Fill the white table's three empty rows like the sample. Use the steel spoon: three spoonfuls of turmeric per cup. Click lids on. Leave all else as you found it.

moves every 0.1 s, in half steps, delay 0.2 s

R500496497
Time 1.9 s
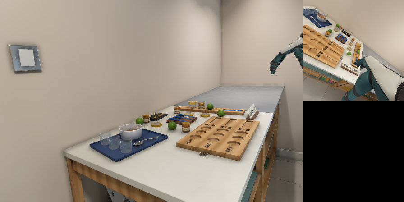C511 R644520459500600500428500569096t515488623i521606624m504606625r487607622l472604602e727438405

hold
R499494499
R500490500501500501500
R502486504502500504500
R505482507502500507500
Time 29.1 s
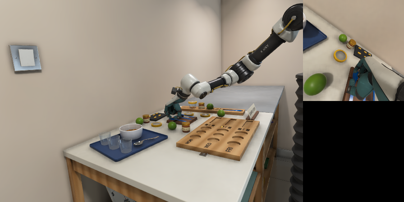C511 R518576498501600499430501571010t518529607i517565608m506543574r490540566l479539559e614520505

R451498594501486501500
R464498600501482501500
R477502596501480501500
R486512577501482501500
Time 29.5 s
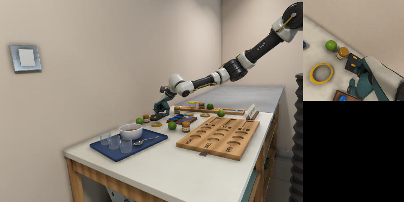C511 R505576516501600499425501566010t518529607i517565608m506543574r490540566l479539559e605516501

R493514546501488501500
R499508518501494501500
hold
hold
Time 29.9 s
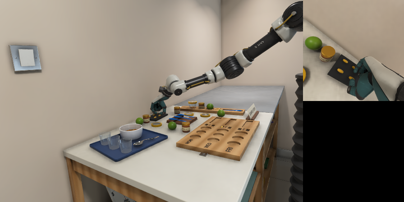C511 R501578530500600499419501558010t518529607i517565608m506543574r490540566l479539559e600512500

R504496496
hold
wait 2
R506494497
hold
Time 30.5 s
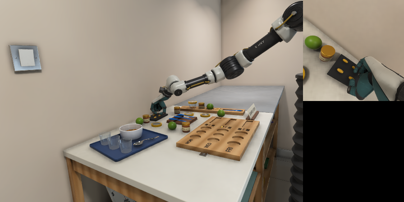C511 R501578530500600500419500558010t518529607i517565608m506543574r490540566l479539559e600513500

hold
hold
R508506500500496500500
R511516500500494500500t500504500i501495500
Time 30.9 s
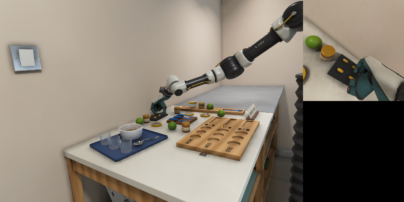C511 R502578530500600500419500558010t518529607i517565608m506543574r490540566l479539559e601513500

hold
R507506498i501495500
Rt499503499i500495500
Ri500495500
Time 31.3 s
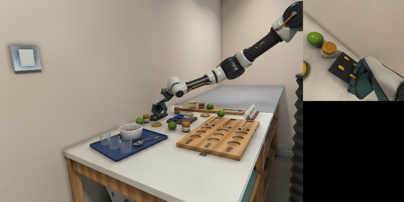C511 R503580531500600500417500556005t518532607i518560608m506543574r490540566l479539559e601513500

Rt500502500i500495501
Ri500498500
Rt500500499i500499499
Rt501502498i501498498m500500497r500500497l500500497
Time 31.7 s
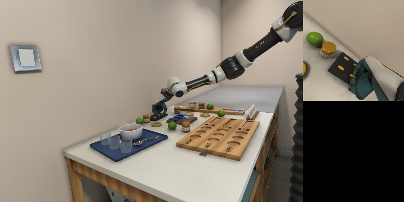C511 R503580531500600500417500556000t517534607i519556608m506543574r490540566l479539559e601513500

R503486497
R503470497t500504498i500497499m500500497r500500497
R503436500t500503499m500500497r500500497l501501498
R503412500t500503499i500496499m500500497l501501498
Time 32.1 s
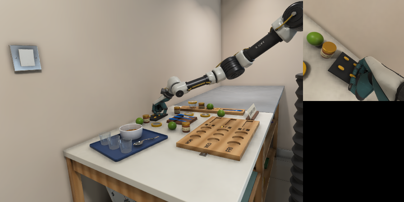C511 R503579531500600500417500556000t518535606i519556607m506543571r490540563l478539557e602513501

R503406500m500500497r500500497l501501498
R506424497t500504499m500500497r500501497l500500498
R504454496m500500497l500500498
R503480497
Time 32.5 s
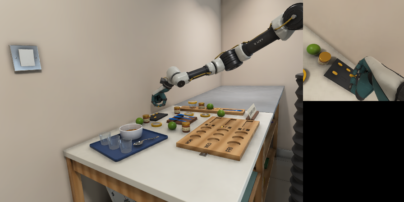C511 R503564531500600500417500556000t518535606i519555608m507543568r490540560l479540554e604503511

Rm500501498r500501499l500501499
hold
hold
B498500501
